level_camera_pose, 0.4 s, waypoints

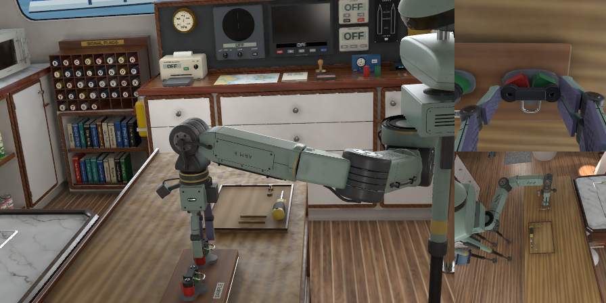R -101 608 1209, 1 100 0, 15 0 99, 71. Base. Camera 685, -2 31 95, 100 7 0
R475652552501600500515500599071 B500500500

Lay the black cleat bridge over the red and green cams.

R475652552501600500515500599085
